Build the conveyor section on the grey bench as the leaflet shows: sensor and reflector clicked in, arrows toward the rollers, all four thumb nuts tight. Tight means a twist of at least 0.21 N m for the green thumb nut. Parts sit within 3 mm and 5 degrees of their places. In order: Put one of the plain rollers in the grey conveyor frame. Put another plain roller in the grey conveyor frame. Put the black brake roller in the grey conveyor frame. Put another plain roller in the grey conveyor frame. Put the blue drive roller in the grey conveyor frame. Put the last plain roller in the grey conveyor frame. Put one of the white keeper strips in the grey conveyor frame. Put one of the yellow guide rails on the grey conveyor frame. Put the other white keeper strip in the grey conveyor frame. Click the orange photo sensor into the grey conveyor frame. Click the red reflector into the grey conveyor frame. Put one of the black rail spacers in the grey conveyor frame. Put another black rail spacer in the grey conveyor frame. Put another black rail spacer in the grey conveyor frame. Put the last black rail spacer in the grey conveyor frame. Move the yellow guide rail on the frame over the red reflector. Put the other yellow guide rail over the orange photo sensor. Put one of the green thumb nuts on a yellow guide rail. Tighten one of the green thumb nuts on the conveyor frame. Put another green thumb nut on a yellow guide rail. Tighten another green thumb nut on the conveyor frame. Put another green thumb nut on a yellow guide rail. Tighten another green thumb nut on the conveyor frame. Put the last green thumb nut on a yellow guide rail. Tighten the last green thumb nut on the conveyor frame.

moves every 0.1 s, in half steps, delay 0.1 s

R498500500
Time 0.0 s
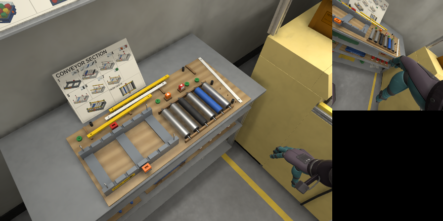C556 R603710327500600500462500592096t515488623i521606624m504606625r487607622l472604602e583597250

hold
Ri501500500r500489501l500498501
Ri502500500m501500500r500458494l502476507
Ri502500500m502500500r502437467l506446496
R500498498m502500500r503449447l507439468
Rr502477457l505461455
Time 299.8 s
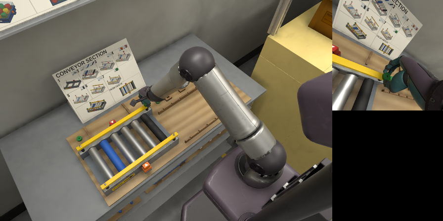C556 R472749426500600500454500589017t512532623i525562625m506566625r490543556l478542551e520622368

R504498500500496500500t512524491i497487496
hold
hold
hold
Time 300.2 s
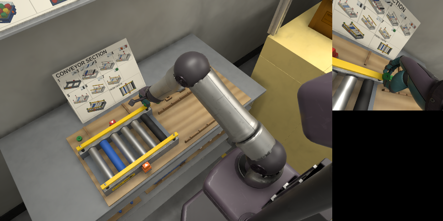C556 R472749426500600500456500590017t513532623i525562625m506566625r490543556l478542551e518622366

hold
Rt507515495i497492497m500491496
R507498499t501503500i499499500m500498500
Rt500498500i500502500m500502500
Rt500497500i500504500m500503500
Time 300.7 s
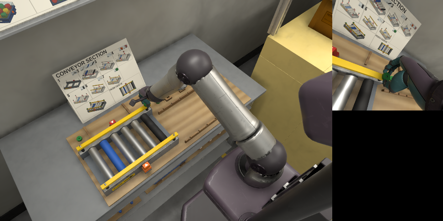C556 R472748426500600500455500589018t513531624i525563625m505566625r490543556l478542551e519622367

Rt501492500i500508500m500507500r500499501l500499501
Rt501492500i499508500m500507500r500500503
Ri498506500m501503500r500498506l501498505
Ri498502500r500499503l500499504
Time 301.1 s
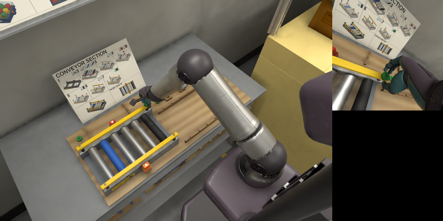C556 R473748426500600500455500589033t514524624i525571626m506572626r490542557l478541551e519622367

Rt501500501i499499500r500497504l501499506
Rm500499500r500498504
R503488499l501499503
R503468497
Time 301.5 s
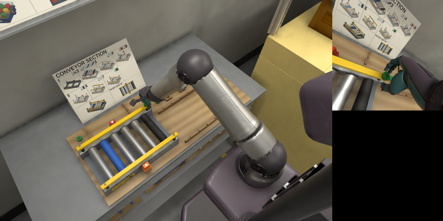C556 R473748426500600500455500589036t515522625i524572626m506572625r490540563l479540558e519622367

R505450502500502500500r500501501l500500501e444496397
R509444509502508501500r500501501e423512370
R515458525502514501500e427528394
R526488545504518502500e454536457
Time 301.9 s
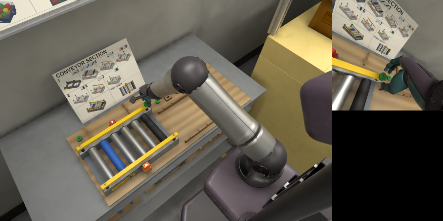C556 R474743427500600500456500590035t515522625i524572626m506572625r490540565l479539559e513621355

R538528566502522501500e479544528
R550564582502522501500e507546587
R550590587504522502500e536548633
R552604583504522502500e551558649
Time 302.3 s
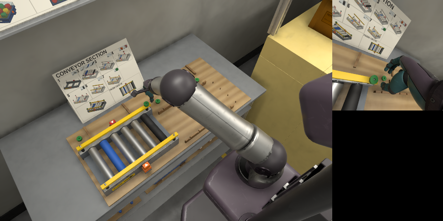C556 R478745435500600501466499594035t515522625i524572626m506572625r490540566l479539560e508627354

R544604568504522502500e543566627
R532596550504520502500e526572593
R520580529502516501500e510566560
R509562513502510501500
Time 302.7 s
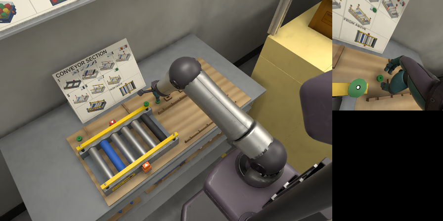C556 R485761447500600502477498597035t515522625i524572626m506572625r490540566l479539560e514637375

R505540504
hold
R503508499
hold
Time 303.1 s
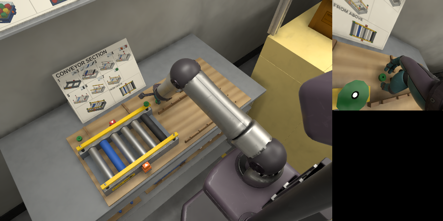C556 R486770449500600503481497598035t515522625i524572626m506572625r490540566l479539560e515643380

hold
hold
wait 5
R502508501
R502518501
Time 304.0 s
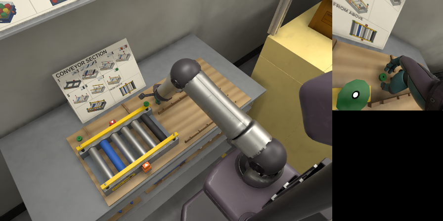C556 R486770449499600503481497598035t515522625i524572626m506572625r490540566l479539560e515644380

R502528501
R503528499
R503520499
hold
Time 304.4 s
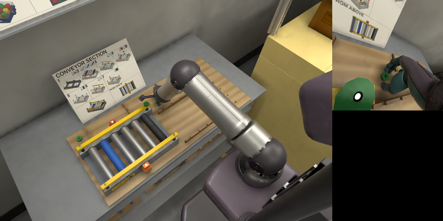C556 R486774449500600503481497598035t515522625i524572626m506572625r490540566l479539560e515647381

hold
Rt500506500i500494500m500495500
hold
Rt500506500i500494500m500495500
